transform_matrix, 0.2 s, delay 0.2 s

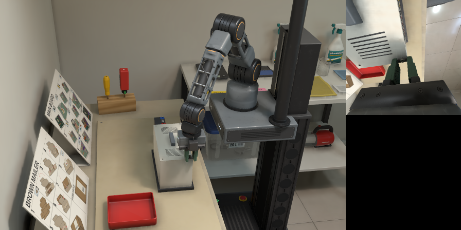R 345 341 973, 0 1 -100, -100 0 0, 20. Base. Camera 595 1575 1920, -12 -84 -52, -99 13 2
matrix: 0.004 -1.000 0.001 0.345 -1.000 -0.004 0.006 0.341 -0.006 -0.001 -1.000 0.973; gripper: 0.020
base: 0.000 0.000 0.000

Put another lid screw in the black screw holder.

matrix: 0.004 -1.000 0.001 0.345 -1.000 -0.004 0.006 0.341 -0.006 -0.001 -1.000 0.974; gripper: 0.000
